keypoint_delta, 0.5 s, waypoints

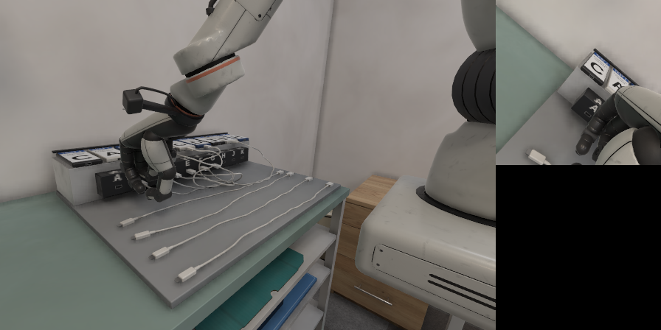R -193 201 447, -6 100 6, -81 -8 57, 3, tips 25 49 153, 25 85 155, 9 62 104, -14 57 93, -30 56 84. Base. Camera 254, 1 27 96, 100 -5 0

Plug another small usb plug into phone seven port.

R500511495490499506497499499t500500501i500499501m500500499r500500500l500500500 B500500500
